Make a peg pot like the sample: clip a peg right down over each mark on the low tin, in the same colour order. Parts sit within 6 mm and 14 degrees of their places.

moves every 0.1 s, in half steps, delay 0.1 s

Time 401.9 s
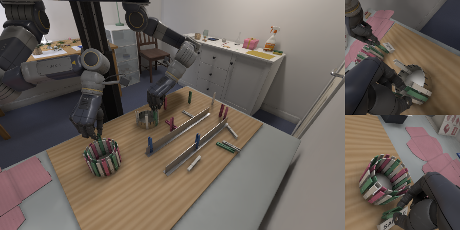C538 R440597344500600500482500402000t516535624i516556625m506544571r490540563l479539556e369560357 L486598389497600492586506551002t515465624i516440626m506455563r490457556l478458551e525559478

R502436504498492501500m500500497r500500497l500500498e509466485 L499496503t500508500i499493500m500502503r500501502l500501501
R506432515498488501500e510444478 L499482503i499495500m500501503r500502506l501502505
R516436528497484499500m500500497r500501497l500501498e513426475 L501466502m500501507r500501504l500501504
R527450547497482499500e526422480 L513458510500494500500m500500504l500501502
R537466562500480500500t501516494m500500497l500501498e540420487 L530456520500488500500r500500502l500500502
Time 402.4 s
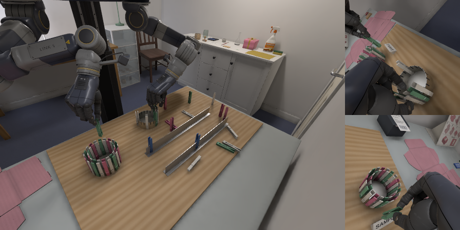C538 R442581347500600499492499400000t516535624i516555625m507544567r490540559l479540553e371548353 L486594389497600492586506551013t515473624i516433626m507456567r490459561l478460555e526557477

R547482576500478500500m500500497r499501499e552420495 L556466530502480499500m500500502
R550494581498478501500e561424505 L575480540502474499500r500500502
R550498581498478501500e566428513 L587490546504470498500m500500502r500500502l501500502
R550498581499478498500m500501499r500502499l500501499e569428525 L593494550504468500500m500500502r500500502
R550498581499480498500e566442528 L595496551504466500500m500500502r500500502
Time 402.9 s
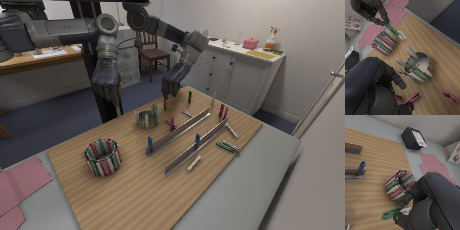C538 R456576369500600497514497401000t516536623i516555625m507544563r490542557l478541551e390522354 L506587399499600494572505570014t515473624i516433626m507457571r490459564l479460558e523553494

R549500579499480498500e566474533 L595498551504466498500m500500502l500500501
R545498574499480498500 L596496548504466498500m500500502r500501501l500501501
R540498568500482500500 L596496548504466498500e486488534
R531498552500486500500 L595498549504466500500e488486529
R519500535499490498500 L595498549503468501500e492488521
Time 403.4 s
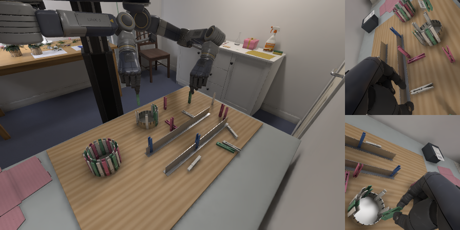C538 R468577388501600496530496405000t516536623i516555625m507545563r490543556l478542551e404519362 L531586411501600497548503588014t515473624i516433626m507457574r490460566l478461560e519552504

R508500518 L589496547502470499500e495488515
L579496543504472498500e499488509
L560496533502478499500e502490504
L540498522502486499500
L520498511502492499500
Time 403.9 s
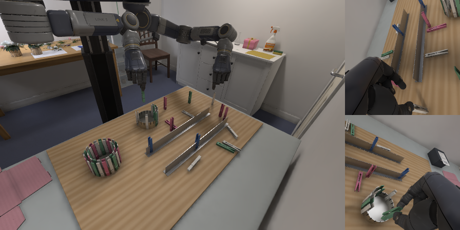C538 R472577393502600496534495406000t516536623i516555625m507545563r490543556l478542551e408519364 L554586423500600499523501597014t515473624i516433626m507457574r490460566l478461560e518549508

hold
hold
hold
hold
hold
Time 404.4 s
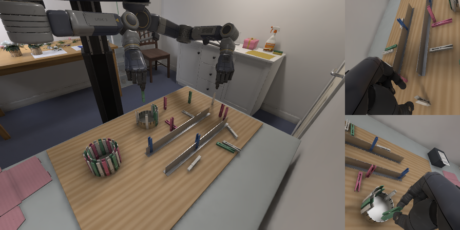C538 R471577393502600496534495406000t516536623i516555625m507545563r490543556l478542551e407519364 L557586424500600500519500598014t515473624i516433626m507457574r490460566l478461560e518548508

R497498499
hold
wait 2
R496504500 L496516500500508500500
R494512501499502503500 L496536500500514500500
R496532500 L496544502500510500500
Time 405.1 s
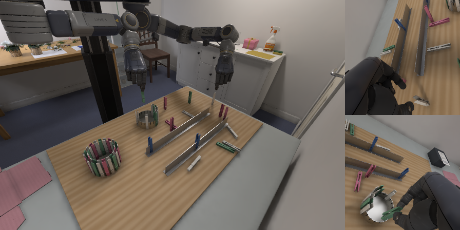C538 R471577392502600496534495406000t516536623i516555625m507545563r490543556l478542551e407519364 L557589424500600500523500597014t515473624i516433626m507457574r490460566l478461560e518549508

R498552501500502500500 L496542502t500496500i500504500
R496558502 L498532501t500495500i500505500
R496552502e505524502 L498520501i500505500e497506499
R496548502e503522503 L496508502t500496500i500506500
R496544502e503520503 Lt499496500i500506500
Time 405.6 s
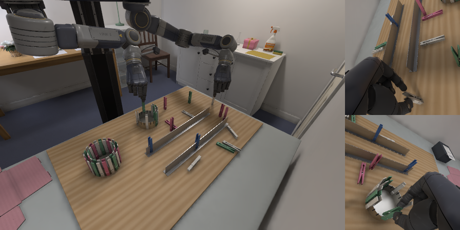C538 R471592392501600495533495406000t516536623i516555625m507545563r490543556l478542551e409527365 L557598424500600500526500597005t515468624i516439626m507457574r490460566l478461560e517554506

R496532502 Lt500496500i501506500
R498518501t500512496i502487495 Lt500498500i501505500
R498510501t500504499i501495499 Lt501494498i501507497
R498506501t500499500i500501500 L498496501t501487495i502513494m500500497r500500497l501499498
Rt500498500i500501500 L498486501t502481493i503517492
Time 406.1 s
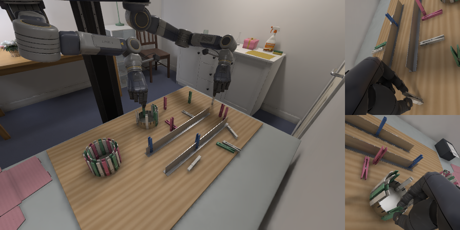C538 R471597392501600495533495406001t515535624i516557626m507545563r490543556l478542551e409530365 L556598424500600500526500597002t515467624i516443626m507457574r490460566l478461560e517554507

Rt501497500i500503500 L498470501m500500497r500500497l501499497
Rt501497500i500504500 L496450502498496501500m500500497r500500497
R496494502t500493500i499509499m500498503r500498503l500499504 L494434501498490501500t502486495m500500497l500500498e505472511
R496480502t500495500m500499503r500497504l500499503 L481432497500482500500m500500497r500500497l500500498e502466519
R496466500i499505500m500499507r500499505l501498505 L465434489500476500500
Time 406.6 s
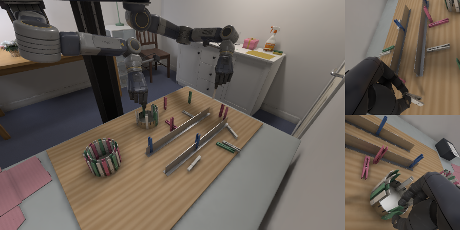C538 R471597392501600496533496406011t515528624i516564625m507544564r490542558l478541553e409530365 L556586424500600499521501598000t515462623i516446624m507456569r490460561l479460556e518550508

R482456493500494500500r500499503l500500503 L444448480497472499500m500500497r500499497l500499498
R466450482500486500500l500501503 L426466473497470499500
R445456469502480499500t499500501m500500502r500500502l500500502e429462456 L412482468498470501500m500500497r500499498l500499498e487492521
R429464461503472501500m499500502r500500502e403462450 L405494464498470501500e493488514
R415472453503466501500m499500502r500500502e372468450 L402498463498468501500
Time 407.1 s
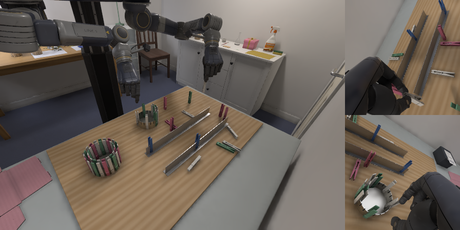C538 R462586387501600496544496410014t515526624i515568625m507543571r490540563l478540557e399523359 L538576417501600498494502600000t515462623i516446624m507456565r490459557l478459553e515545515

R410478451501464502500m500500502r500500502l501500501e351470457 L403498465498468501500m500499498r500499499l500499498
R407480450501464502500m500500502r500500502e337474474 L403498465498470501500
R409480449503464501500r500500502l500500501e325476496 L405498464498470501500
R409478449502464499500l500499501e317476519 L405498464498468501500e549500427
R409478449501464502500m500501501e319476544 L405500464498468501500
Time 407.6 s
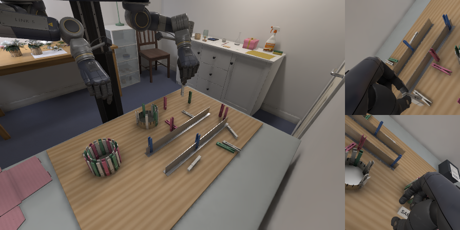C538 R438580374501600498572498431014t515527625i515568625m506543573r490540566l478540559e358515350 L512577407502600497465503594000t515462623i516446624m507455562r490458556l478458551e519541510

R408480448501464502500e328498566 L405500464498468501500
R408480448503464501500e343518582 L405498466498468501500
R414480452501466502500e375514584 L405498466500468500500
R422482455500470500500e408510576 L405498464500468500500e509460285
R440486467500476500500 L410500467500470500500e476438295
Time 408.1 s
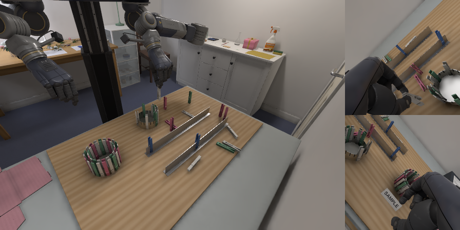C538 R412574359501600500592499460014t515527625i515568625m506544574r490540566l479539559e310515373 L483576396502600497437504578000t515462623i516446624m507455562r490458556l478458550e532537459

R458490479500482500500 L420500471499474498500e454436326
R479496492499490503500 L437498479498480501500e450450376
L458498487498486501500e460464421
L479500496e477482462
R502498504500500500500
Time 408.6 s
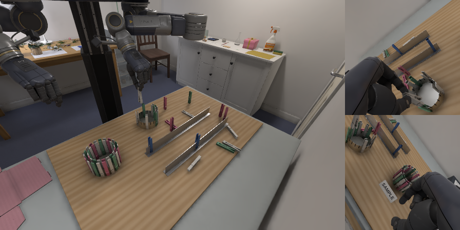C538 R407573355500600500595500468014t515527625i515568625m506544574r490540566l479539559e305517377 L469576391504600496425506566000t515462623i516446624m507455562r490458556l478458550e522526430

hold
hold
hold
hold
R502500504 L501498502
R503500503 L503498503
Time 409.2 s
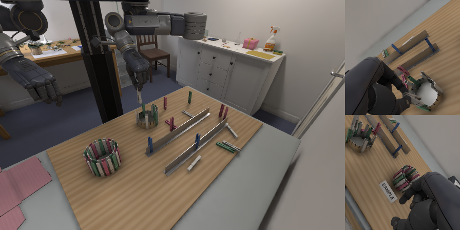C538 R407573356500600500595500468014t515527625i515568625m506544574r490540566l479539559e305517377 L468576391504600496425505566000t515462623i516446624m507455562r490458556l478458550e521526429

hold
L501500502
hold
hold
L496504502502494499500e493494488
L496512502502490499500e488488481
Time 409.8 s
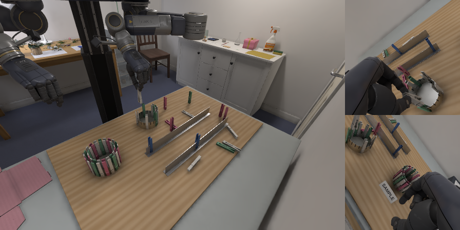C538 R407573356500600500595500468014t515527625i515568625m506544574r490540566l479539559e305517377 L469576391504600496425505566000t515462623i516446624m507455562r490458556l478458550e522526429

L498532501e490476487
L499554503e492474491
L502558504500502500500e489474489
L502554504500504500500e491480489
L502548504500506500500e495502493
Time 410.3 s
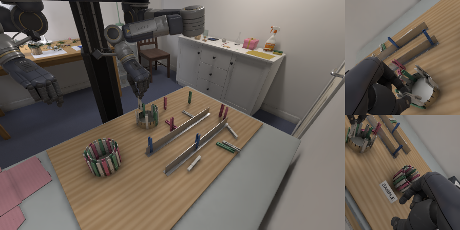C538 R407573356500600500595500468014t515527625i515568625m506544574r490540566l479539559e305517377 L468587391504600497423505563000t515462623i516446624m507455562r490458556l478458550e519520425

L502544504e498514494
L502532504500504500500t503486495i502514495r499499499e499516498
L502520504t503489496i502510496e500512500
L502510504t501496499i501504499r501500500
L501506502t499501500i500499500r501501501
